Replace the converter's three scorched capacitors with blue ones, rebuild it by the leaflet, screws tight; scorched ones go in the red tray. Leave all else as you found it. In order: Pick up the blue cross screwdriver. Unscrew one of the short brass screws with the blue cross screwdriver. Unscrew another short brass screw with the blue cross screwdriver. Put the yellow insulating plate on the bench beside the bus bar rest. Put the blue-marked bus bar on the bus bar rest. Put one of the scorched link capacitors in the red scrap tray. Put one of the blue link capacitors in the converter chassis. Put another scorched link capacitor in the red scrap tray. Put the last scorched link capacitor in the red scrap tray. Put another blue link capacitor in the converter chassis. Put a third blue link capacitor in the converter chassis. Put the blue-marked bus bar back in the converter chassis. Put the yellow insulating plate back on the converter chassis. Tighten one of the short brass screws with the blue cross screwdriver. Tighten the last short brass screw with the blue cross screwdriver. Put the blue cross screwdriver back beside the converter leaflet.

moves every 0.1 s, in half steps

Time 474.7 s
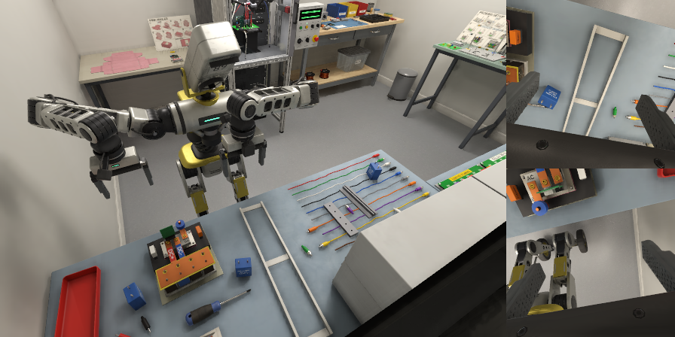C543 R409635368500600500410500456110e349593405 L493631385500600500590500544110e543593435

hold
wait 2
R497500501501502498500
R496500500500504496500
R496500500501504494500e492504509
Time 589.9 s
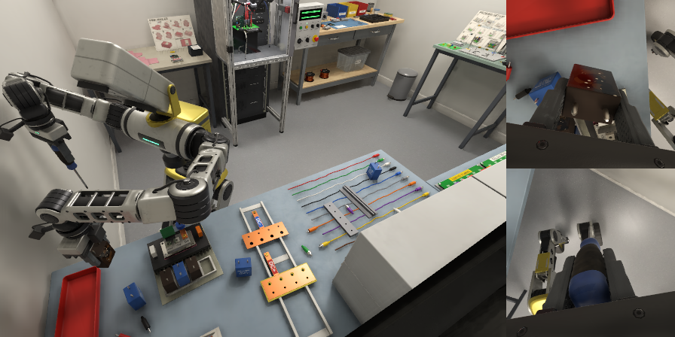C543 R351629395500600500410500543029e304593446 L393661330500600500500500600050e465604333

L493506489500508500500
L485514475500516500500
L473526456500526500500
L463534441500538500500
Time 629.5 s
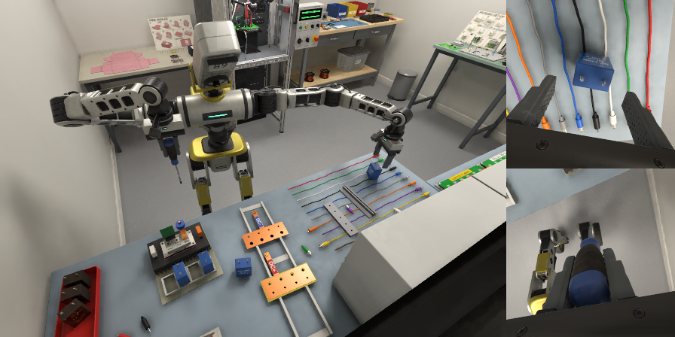C543 R434629401500600500404500471029e365593407 L639676446500600499492501600076e588626498

hold
hold
hold
L497510501
L496524502500498500500
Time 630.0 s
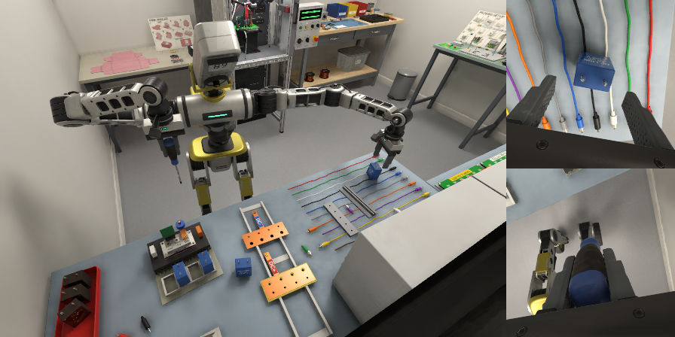C543 R434629401500600500404500471029e365593407 L639677446500600499492501600076e588626498

L498540503
L498554503502498501500
L499558502
L500554500
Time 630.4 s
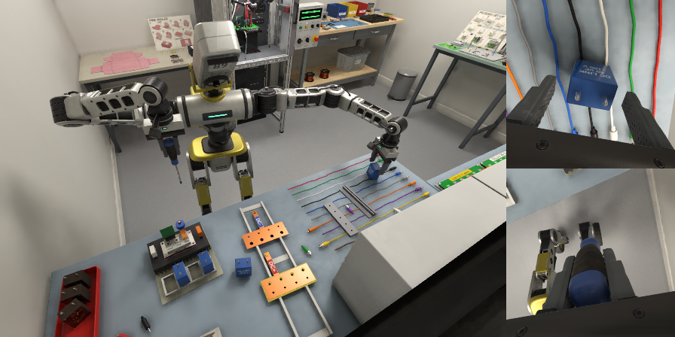C543 R434629401500600500404500471029e365593407 L638686446500600500491500600076e588627498

L500540500
L500526500498500499500
L500512500
hold
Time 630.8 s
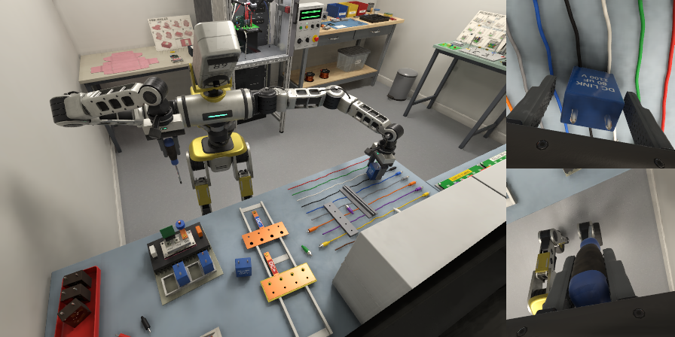C543 R434629401500600500404500471029e365593407 L638694446500600500491500600076e589628497

hold
L500500500500500500460
L500500500500500500460
L500500500500500500460
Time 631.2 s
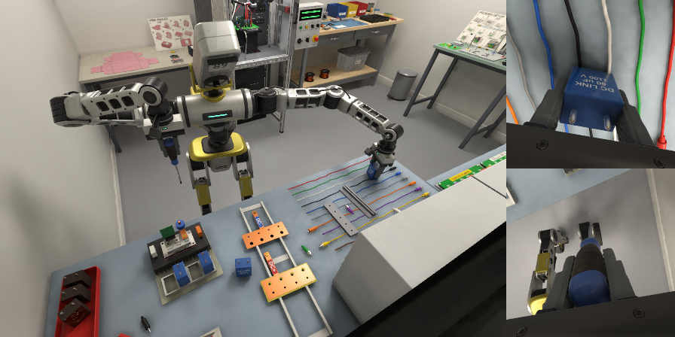C543 R434629401500600500404500471029e365593407 L638694446500600500491500600050e589628497

L500500500500500500460
L500500500500500500490
L500500500500500500490
L500500500500500500490
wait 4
L500488500
L500472500
L500450500
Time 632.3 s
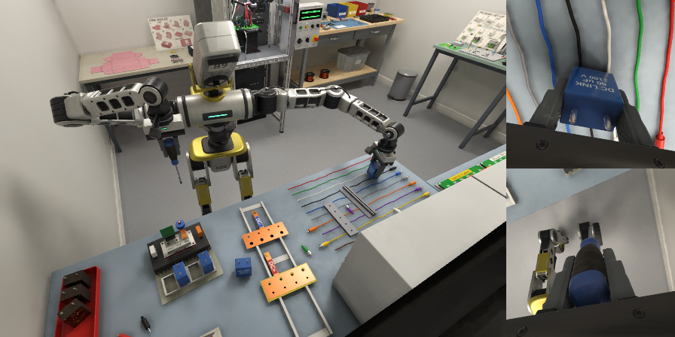C543 R434629401500600500404500471029e365593407 L638691446500600500491500600050e588627498

L498432499
L500422493
L501420482
L499422462
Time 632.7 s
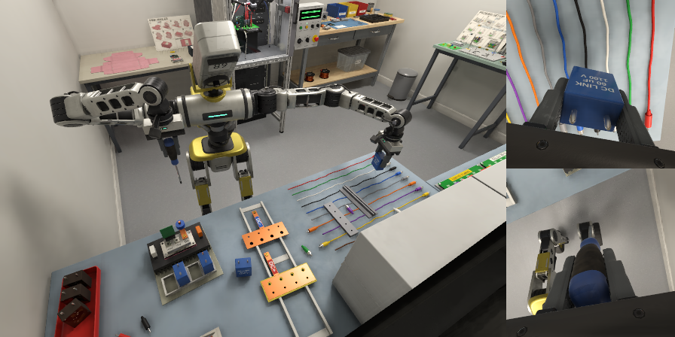C543 R434629401500600500404500471029e365593407 L638675444500600499491501600050e589626497

L494428448
L478444443
L457462444
L434480451
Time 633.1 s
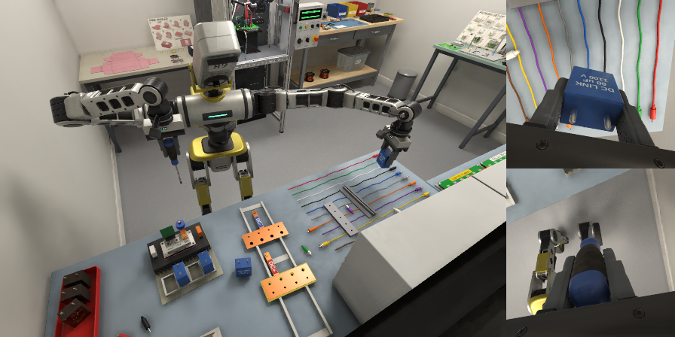C543 R434629401500600500404500471029e365593407 L633663432500600500491500600050e589622488

L414492457
L402498469
L400500477
L399500486
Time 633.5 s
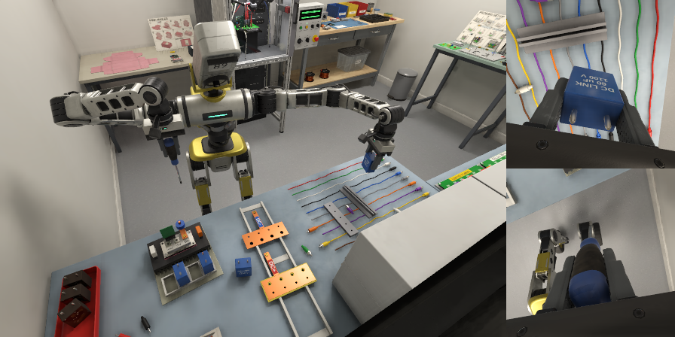C543 R434629401500600500404500471029e365593407 L613661425501600500491500600050e589623491

L396500491
L400500496e497498512
L409500496e497494505
L431500498
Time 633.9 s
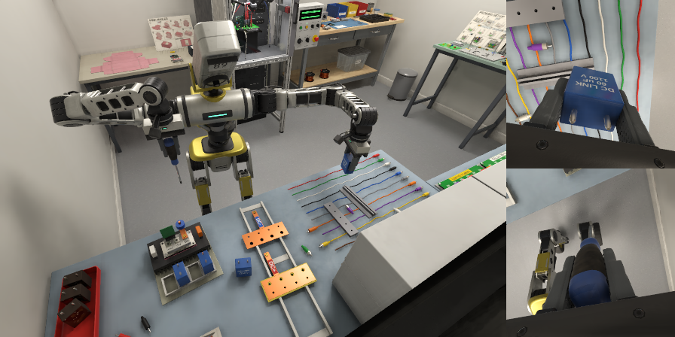C543 R434629401500600500404500471029e365593407 L594661424501600500491500600050e589623494

L454502498
L479502499
L494500499
hold
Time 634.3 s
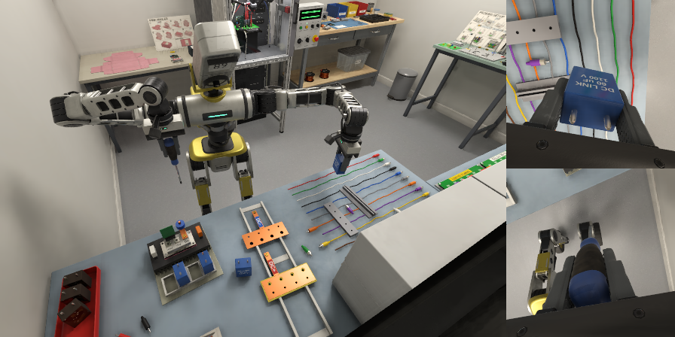C543 R434629401500600500404500471029e365593407 L586662423500600500491500600050e589623494

hold
B501500499
B504500491
B511500477
B520499461
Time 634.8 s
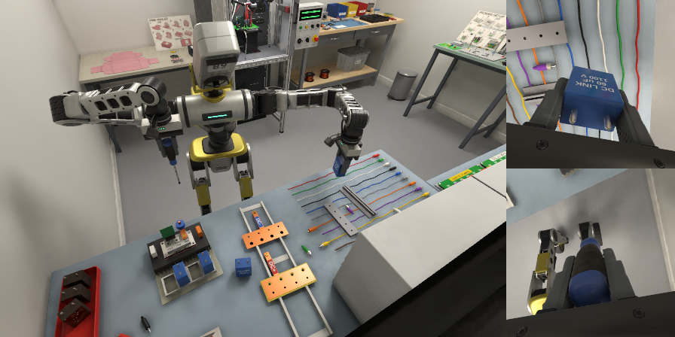C543 R432629400500600500404500474029e363593408 L584661417500600499494501600050e590623487

L498500496 B527499448
R497502498 B532498438
R497500501 B535498433
L498498499 B535498432
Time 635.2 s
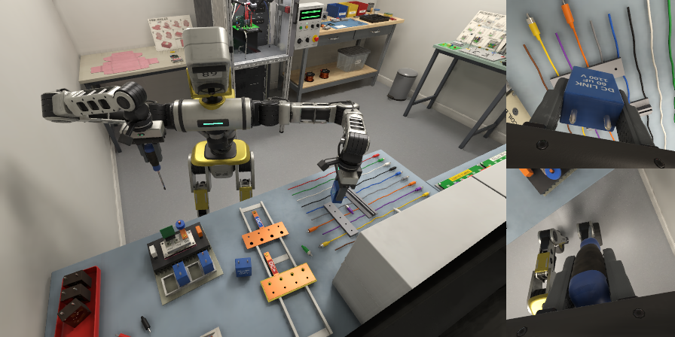C543 R419629393500600500400500491029e352593414 L572662382500600500512500599050e590623450

B532498436
B528498444
B522499456
B515500470
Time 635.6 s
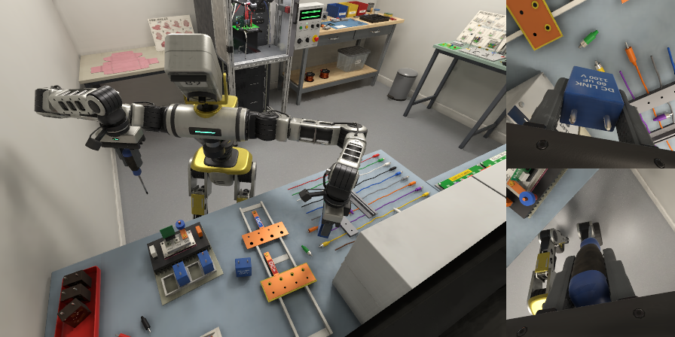C543 R405629388500600500400500509029e344593420 L554662351500600500529500596050e584623415

L503500502 B507500486
R503498502 L504498505
hold
hold
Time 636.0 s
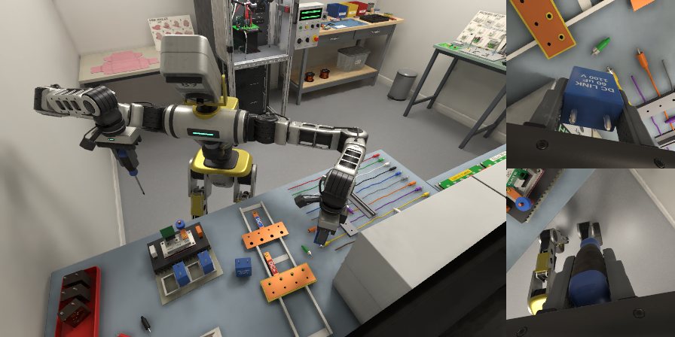C543 R404629388500600500401500511029e343593421 L552662347500600500531500595050e583623411

hold
L485500498500496500500
L465502495500492500500
L438504491500486500500
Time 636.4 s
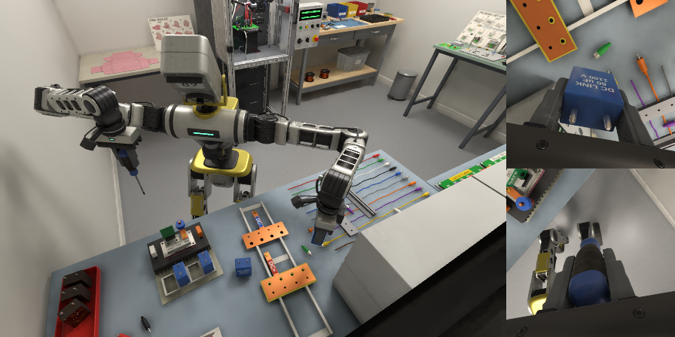C543 R404629388500600500401500511029e343593421 L550662347500600500529500596050e583623409

L415504486500480500500
L403504483500478500500
L397506485500476500500
L394506485499474502500
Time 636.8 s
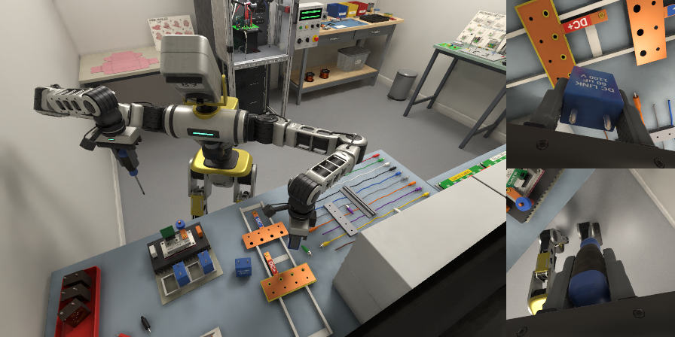C543 R404629388500600500401500511029e343593421 L528663344501600500512500599050e576620396

L393506484499474502500e450480432
L394506483500474500500e444476434
L395506484500474500500
L395506484499476502500
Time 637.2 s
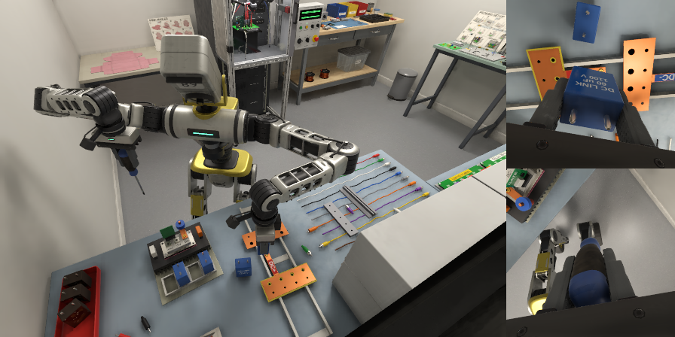C543 R404629388500600500401500511029e343593421 L508664341501600500495500600050e564616381

L394506483499476502500
L394506483499474502500
L395506484500474500500
L395506484500476500500
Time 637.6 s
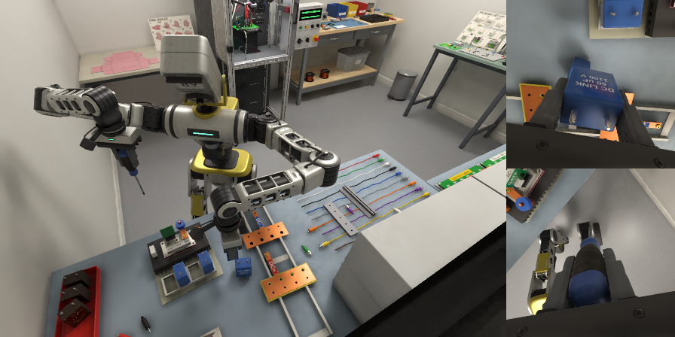C543 R404629388500600500401500511029e343593421 L481666337501600500473500596050e546615369

L395506484499476502500
L400506484499476502500
L409504488499478502500e416494480
L432502489500484500500e436494490
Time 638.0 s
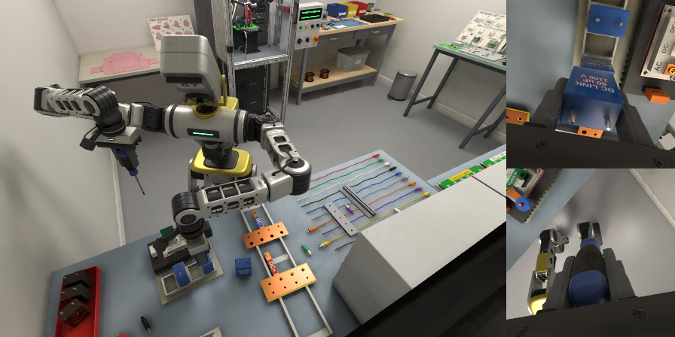C543 R404629388500600500401500511029e343593421 L459668334500600500456500590050e525614362

L457502493500490500500e455498494
L481502496
L495498497499498502500
hold
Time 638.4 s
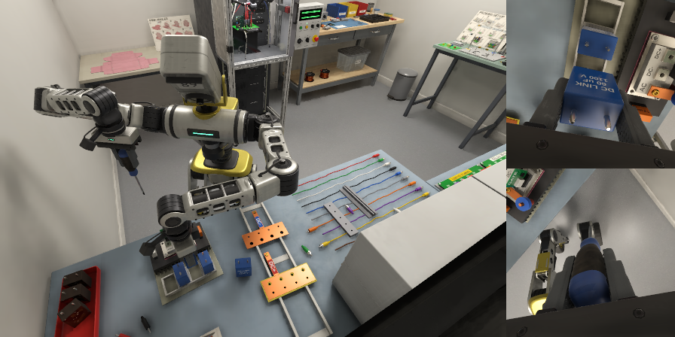C543 R404629388500600500401500511029e343593421 L453668333500600500452500588050e519614361

hold
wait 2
L502500501
L502500504
hold
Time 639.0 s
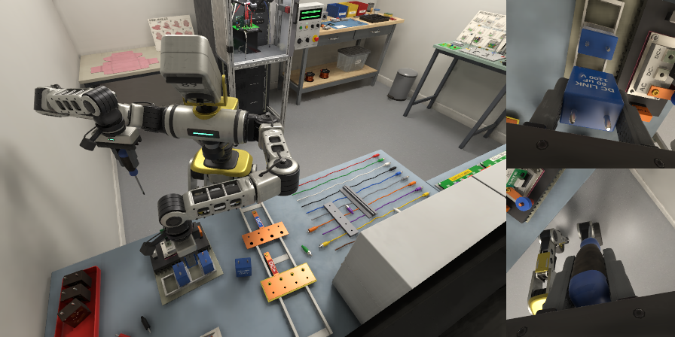C543 R404629388500600500401500511029e343593421 L454668333500600500452500588050e520614361

hold
hold
L501512498
L501528498
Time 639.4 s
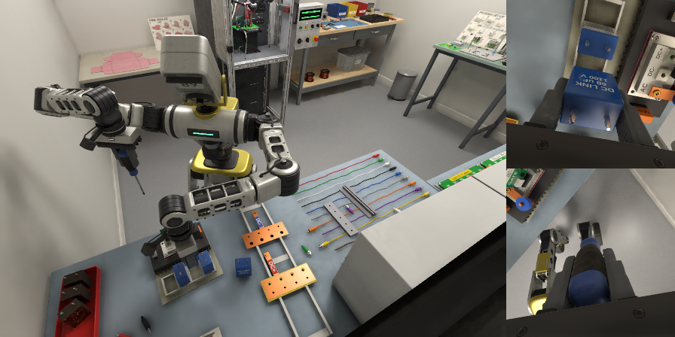C543 R404629388500600500401500511029e343593421 L454669333500600500452500588050e520615361

L501548498501500498500
L499560497498500499500
L499562497493500500500
L499556497488500504500
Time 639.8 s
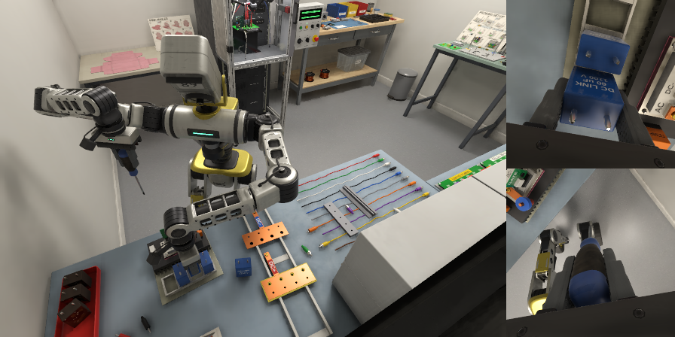C543 R404629388500600500401500511029e343593421 L454683332500600497452503588050e520620361

L500540500485500505500
L501520503485500505500
L501512503
L500510500497500501500
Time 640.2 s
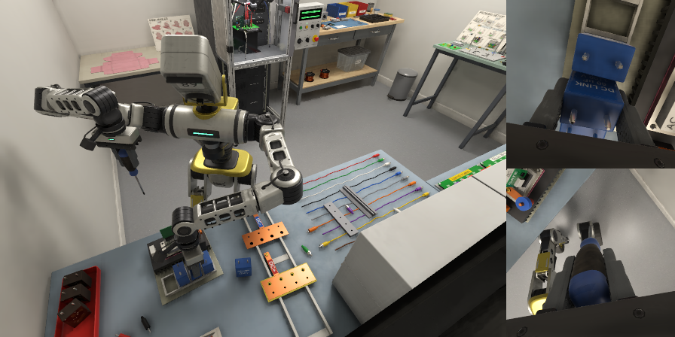C543 R404629388500600500401500511029e343593421 L454688332497599489452508587050e523623361

L500508500
L501504503
L502500508
L502500508
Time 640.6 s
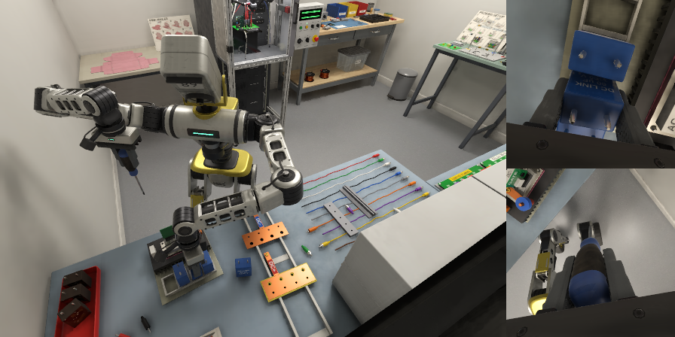C543 R404629388500600500401500511029e343593421 L454689333497599489452509587050e524623361

L503500507
L503500507501500498500
L503504507507500497500
L502508504509500496500
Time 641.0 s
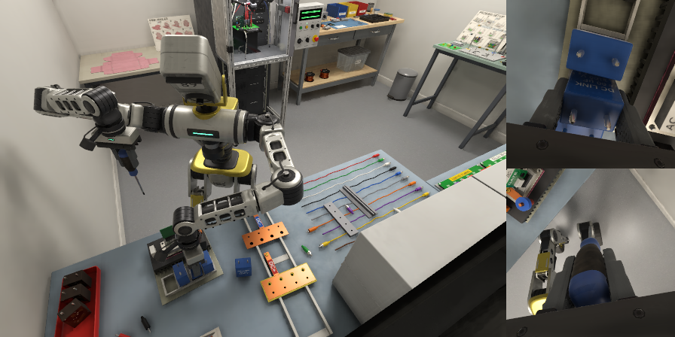C543 R404629388500600500401500511029e343593421 L454689334497599490452508587050e524623361

L502512501512500496500
L502514501515500495500
L501514498515500495500
L501514498512498496500
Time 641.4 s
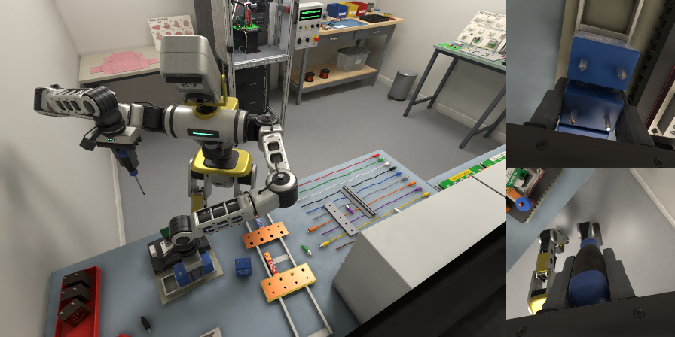C543 R404629388500600500401500511029e343593421 L454692333500600499452501588050e520625360

L501508498
hold
L503500499
hold
L502500501500500500522
hold
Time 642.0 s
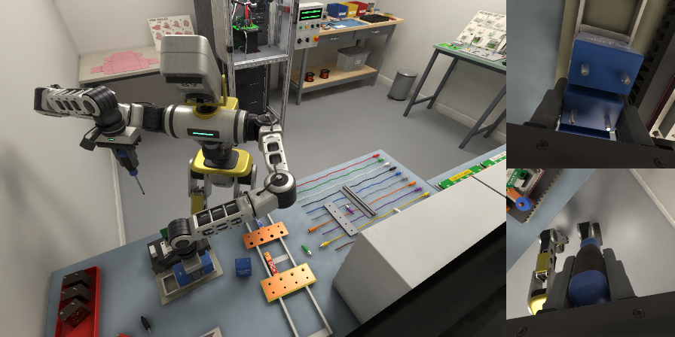C543 R404629388500600500401500511029e343593421 L454692333500600500452500588054e519626360

hold
hold
hold
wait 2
L501490498
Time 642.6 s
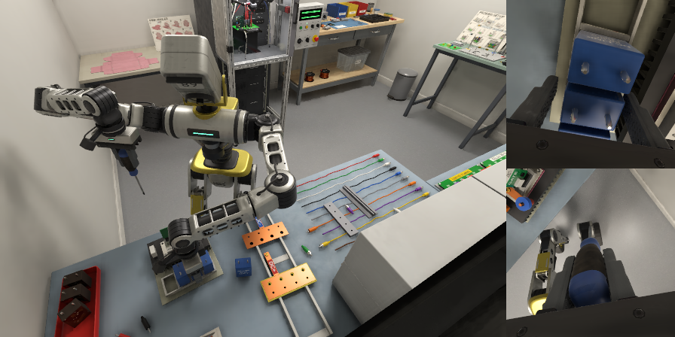C543 R404629388500600500401500511029e343593421 L454692333500600500452500588072e519626360

L501478498
L500462500
L499448502
L500438500501500498500
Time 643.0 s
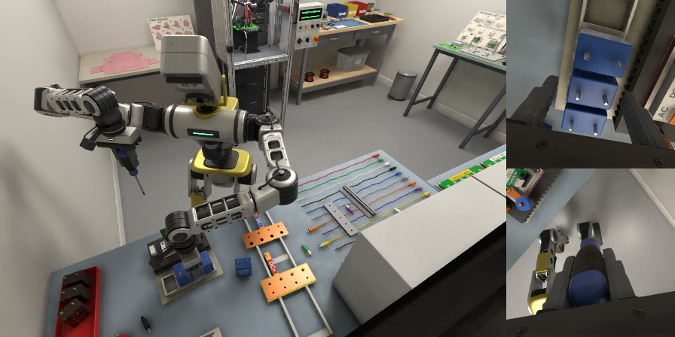C543 R404629388500600500401500511029e343593421 L454685333500600500452500588072e520622360

L504436500501496498500
L516448500500486500500
L531464502500474500503
L552482503500458500500
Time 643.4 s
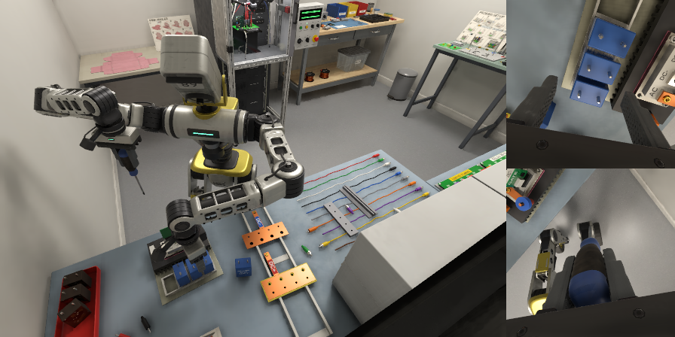C543 R404629388500600500401500511029e343593421 L457673333501600500443500582073e523617361

L566498503500444500500e563490515
L575506503500436500500e564490518
L576508506500434500500
L576510506500434500500
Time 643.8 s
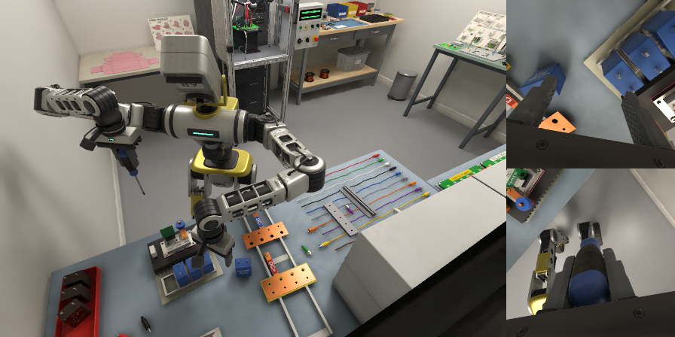C543 R404629388500600500401500511029e343593421 L475674334500600500409500542075e538615365

L575510503500436500500
L572508504501438498500
L565508504501444498500
L547506503500458500500
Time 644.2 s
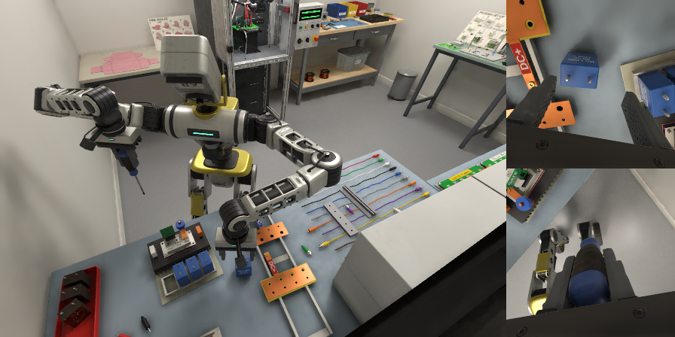C543 R404629388500600500401500511029e343593421 L490676335500600500400500499075e551616371

L531504500500474500500
L516502500500488500500
hold
hold
hold
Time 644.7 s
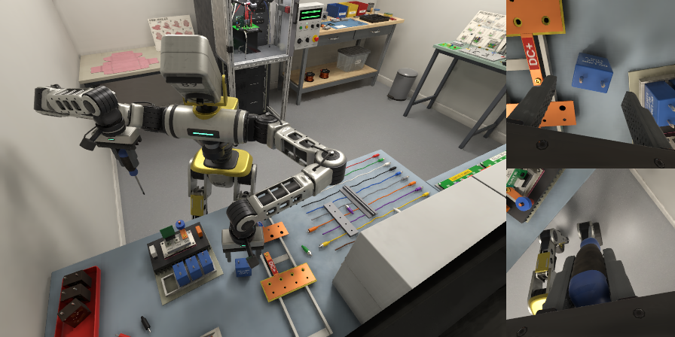C543 R404629388500600500401500511029e343593421 L493676335500600500400500490075e554617373

L498510499
L498524499
L499540502
L499552502
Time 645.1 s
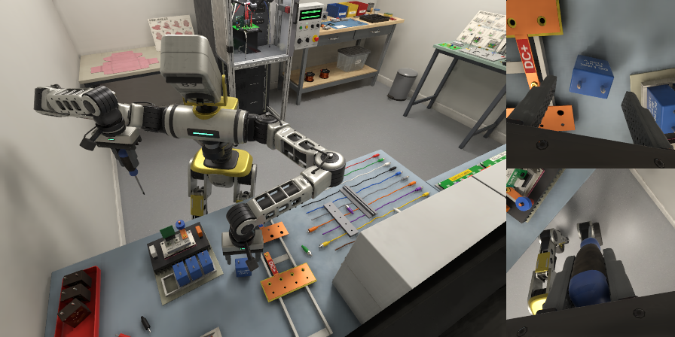C543 R404629388500600500401500511029e343593421 L493681335500600500400500490075e554619373

L500558500
L501556498
L500542500
L499526502
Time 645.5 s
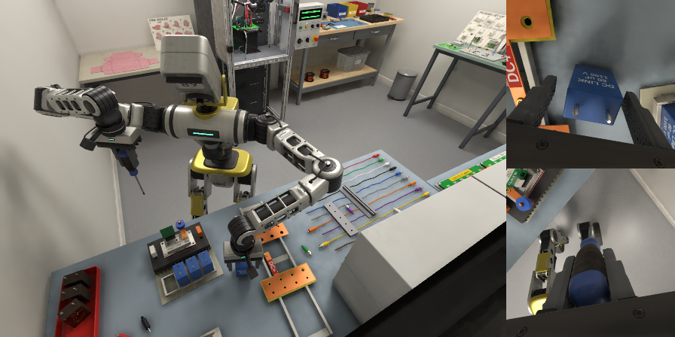C543 R404629388500600500401500511029e343593421 L493693335500600500400500490075e553624372

L500512500
hold
hold
L499498502500498500460
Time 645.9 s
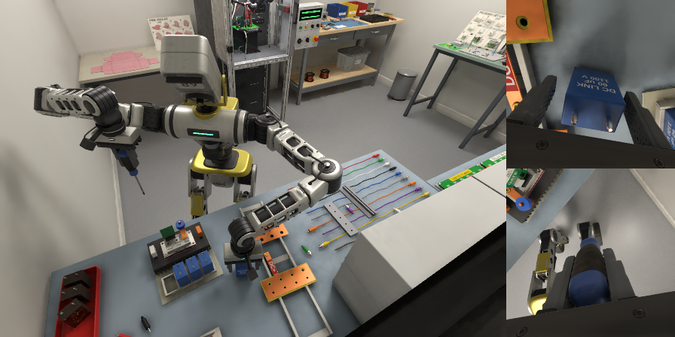C543 R404629388500600500401500511029e343593421 L493694335500600500400500490075e553625372

L499498502500498500460
L500500500500500500460
L500500500500502500490
L500500500500500500490
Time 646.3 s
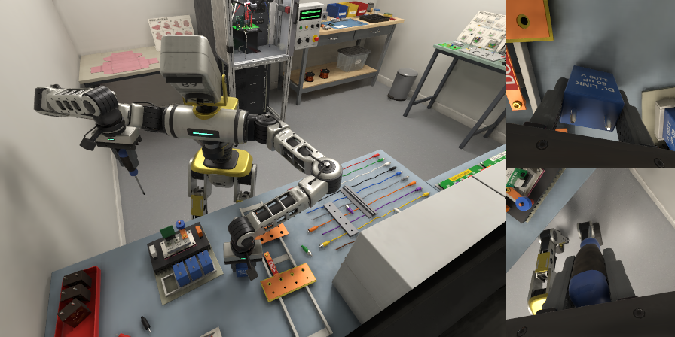C543 R404629388500600500401500511029e343593421 L493694335500600500401500490050e553625372

L500500500500500500490
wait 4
L500490500
L498476499e500484500
L498454499500504500500e501472503
L498434499500510500500
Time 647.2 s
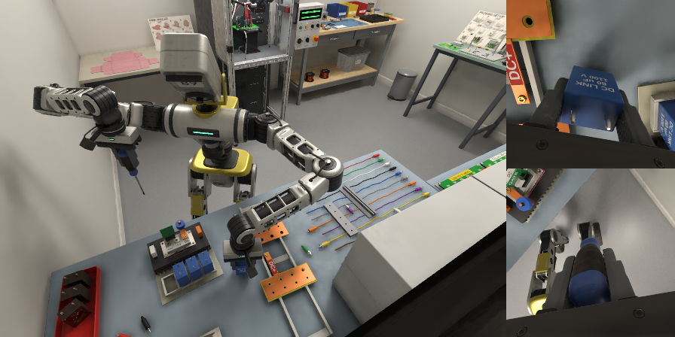C543 R404629388500600500401500511029e343593421 L493689335500600500400500491050e553621372

L494420499500522500500
L484412495500532500500
L465428493501542498500
L443448489500548500500
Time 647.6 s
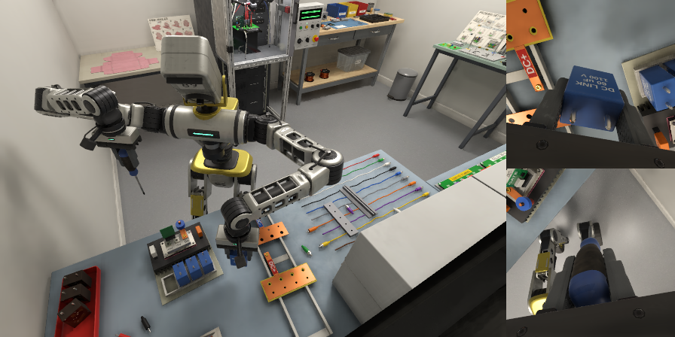C543 R404629388500600500401500511029e343593421 L490673334500600500400500510050e550615371

L421472483500548500500
L407490479500548500500
L397498480500550500500
L396500479499550502500
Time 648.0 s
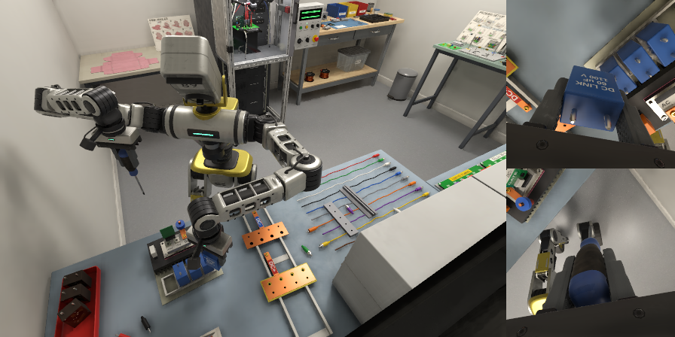C543 R404629388500600500401500511029e343593421 L469668330501600501414500550050e532614364

L397500478499548502500
L397500478499548502500
L401500478497546501500
L411500481497542501500
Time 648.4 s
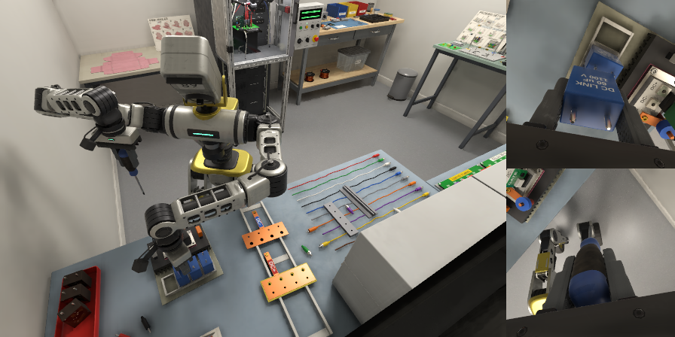C543 R404629388500600500401500511029e343593421 L447668325500600501437500578050e509615361

L434500486499532502500
L458500489499520502500
L481500493497510501500
hold
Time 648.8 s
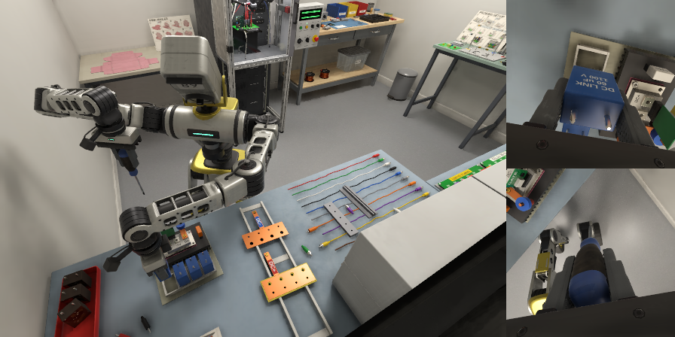C543 R404629388500600500401500511029e343593421 L436668323500600500452500588050e497616362

L500500500500500500500
hold
hold
L503512499
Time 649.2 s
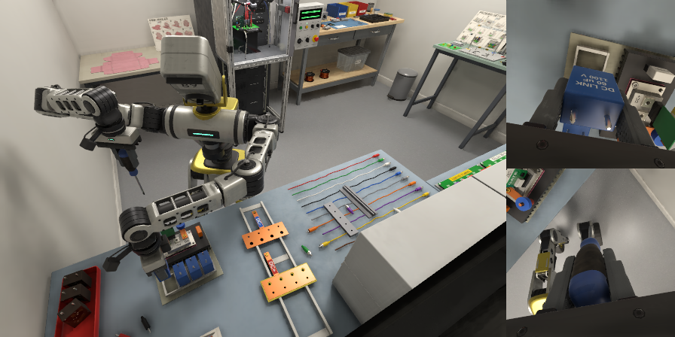C543 R404629388500600500401500511029e343593421 L436668323500600500452500588050e496616362

L503528499
L501548498
L498560499
L499564497493500500500
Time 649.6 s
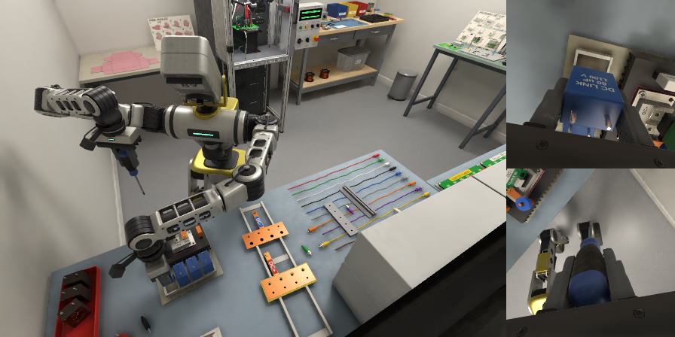C543 R404629388500600500401500511029e343593421 L436676323500600500452500588050e497621362

L499558497486500503500
L501538498485500505500
L502520501486500503500
L501512503492500502500
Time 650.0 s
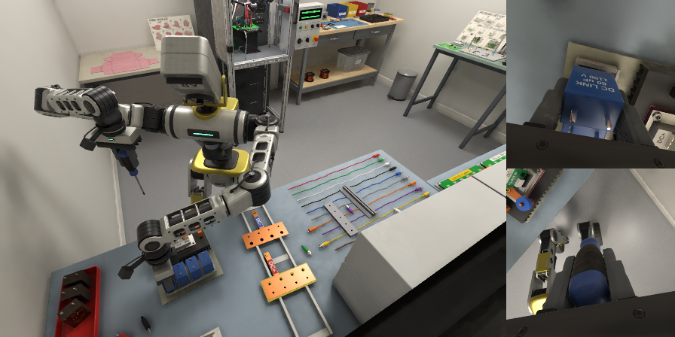C543 R404629388500600500401500511029e343593421 L436687323498599490452508587050e502625361

L499510502
L501508503
hold
L501500505e504492500
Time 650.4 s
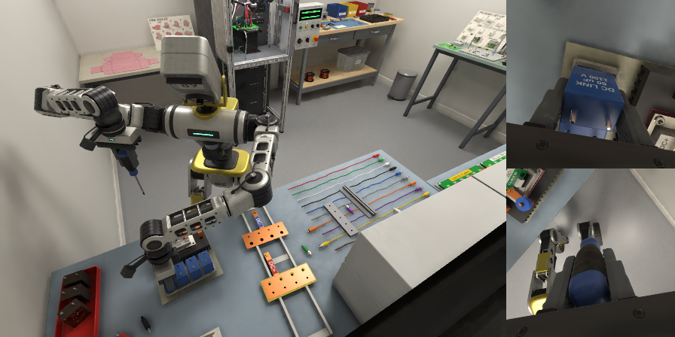C543 R404629388500600500401500511029e343593421 L436689323497599489452508587050e502625361

L502500508
L502500508
L503502507
L504504505504500498500
